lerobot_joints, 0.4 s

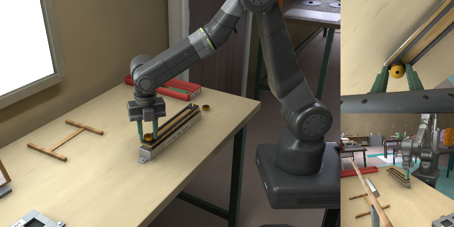R joints -8 34 86 0 60 -97, 549 -1 78, 0 0 -100, -97 -25 0, 34. Torso joints 410. Base. Camera 458 975 705, 2 -87 -49, -100 0 -3
{"j1.pos": -7.5, "j2.pos": 33.6, "j3.pos": 86.4, "j4.pos": -0.1, "j5.pos": 60.0, "j6.pos": -96.6, "grip.pos": 31, "t1.pos": 409.9, "forward.pos": 0.0, "left.pos": 0.0, "turn_left.pos": 0.0}

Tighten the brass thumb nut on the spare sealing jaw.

{"j1.pos": -7.5, "j2.pos": 33.6, "j3.pos": 86.6, "j4.pos": -0.1, "j5.pos": 59.9, "j6.pos": -101.8, "grip.pos": 0, "t1.pos": 409.9, "forward.pos": 0.0, "left.pos": 0.0, "turn_left.pos": 0.0}
